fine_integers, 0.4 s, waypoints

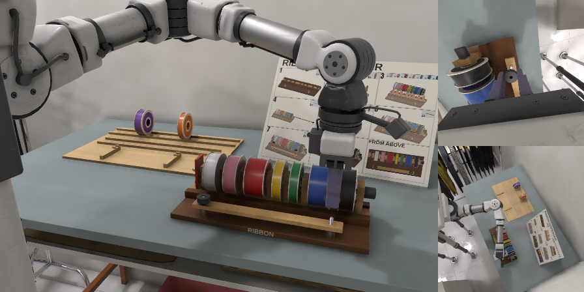R 523 -403 92, 1 0 -100, -99 -14 -1, 25. Base. Camera -62 -500 383, 83 45 -33, 47 -88 -2
52259,-40320,9212,-23637,20567,-66,2510,0,0,0

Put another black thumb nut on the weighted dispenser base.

52272,-40509,8237,-23544,20671,-51,1908,0,-3,-1
